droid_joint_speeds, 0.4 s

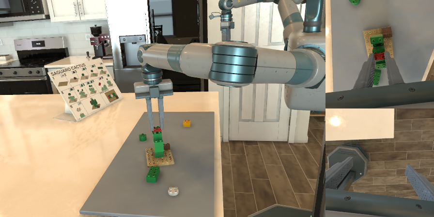R joints -12 127 23 116 -54 81 -145, 447 -403 277, 0 0 -100, 0 -100 0, 128. L joints 117 62 -114 102 -78 87 -24, 568 423 138, 0 -1 -100, -88 -47 0, 24. Torso joints 711. Base. Camera 200 1246 537, 36 -87 -35, -93 -36 -7

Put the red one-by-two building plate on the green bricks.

[-0.01, 0.01, 0.00, -0.01, 0.00, 0.00, 0.00, 0.00, -0.03, 0.01, 0.00, 0.00, -0.02, -0.02, -0.01, 1.00, -0.001, 0.000, 0.000, 0.000]
